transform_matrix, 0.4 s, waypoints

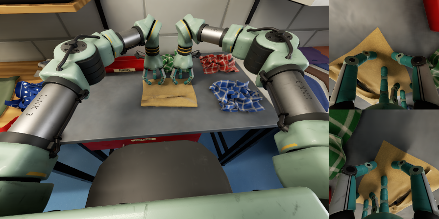R 617 -134 795, 0 0 -100, -100 7 0, 40, tips 0 -28 146, 24 14 147, -24 14 147. L 625 2 795, 0 0 -100, 100 -6 0, 40, tips 0 28 146, 24 -14 146, -24 -14 146. Base. Head -5 51. Camera 102 -7 1208, 62 -5 -78, -8 -100 0
right matrix: -0.068 -0.998 0.000 0.617 -0.998 0.068 0.000 -0.134 0.000 0.000 -1.000 0.795; gripper: 0.040; thumb: 0.000 -0.028 0.146; index: 0.024 0.014 0.147; middle: -0.024 0.014 0.147
left matrix: 0.064 0.998 0.001 0.625 0.998 -0.064 -0.002 0.002 -0.002 0.001 -1.000 0.795; gripper: 0.040; thumb: 0.000 0.028 0.146; index: 0.024 -0.014 0.146; middle: -0.024 -0.014 0.146
base: 0.000 0.000 0.000
head: -0.082 0.897

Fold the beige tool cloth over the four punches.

right matrix: -0.067 -0.998 0.000 0.617 -0.998 0.067 0.000 -0.134 0.000 0.000 -1.000 0.789
left matrix: 0.065 0.998 0.001 0.624 0.998 -0.065 -0.002 0.003 -0.002 0.001 -1.000 0.788; index: 0.025 -0.015 0.146; middle: -0.024 -0.014 0.147
